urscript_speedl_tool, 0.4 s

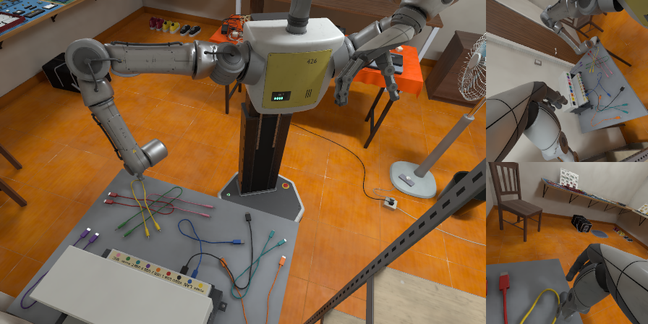R -395 885 679, -23 96 -15, -55 0 84, 11, tips 16 31 122, 18 70 123, 7 47 80, -10 44 71. L 298 357 512, 11 86 -49, 99 -8 8, 104, tips 9 10 133, 25 -112 135, 7 -113 135, -11 -113 131. Base. Camera 923, 3 76 65, 100 -4 0

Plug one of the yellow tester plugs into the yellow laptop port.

speedl(in_tool([0.012, 0.001, 0.092, -0.02, 0.06, 0.03]), a=5) # right
rq_move(228) # right
set_thumb([0.000, 0.000, 0.000]) # right
set_index([0.000, 0.000, 0.000]) # right
set_middle([0.000, 0.000, 0.000]) # right
set_ring([0.000, 0.000, 0.000]) # right
speedl(in_tool([-0.001, 0.000, 0.001, 0.00, 0.00, 0.00]), a=5) # left
rq_move(0) # left
set_thumb([0.000, 0.000, 0.000]) # left
set_index([0.000, 0.000, 0.000]) # left
set_middle([0.000, 0.000, 0.000]) # left
set_ring([0.000, 0.000, 0.000]) # left
set_base([0.000, 0.000, 0.000])
